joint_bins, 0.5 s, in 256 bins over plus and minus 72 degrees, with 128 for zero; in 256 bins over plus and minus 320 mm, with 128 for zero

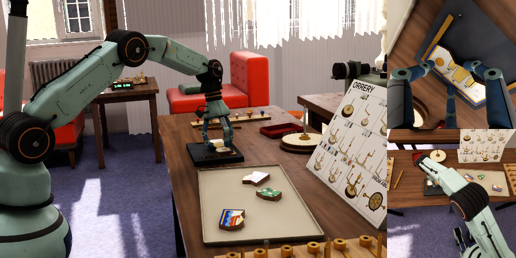R joints -25 42 62 -20 69 -59, 574 203 805, 5 -23 -97, -1 97 -23, 62, tips 0 -45 147, 32 16 148, -32 17 148. Torso joints 119. Base. Camera 81 -1173 1243, 27 93 -25, 95 -29 -6

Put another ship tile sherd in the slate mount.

128 128 127 128 128 128 123 128 128 128 132 129 129 124 129 128 128 128 128 128
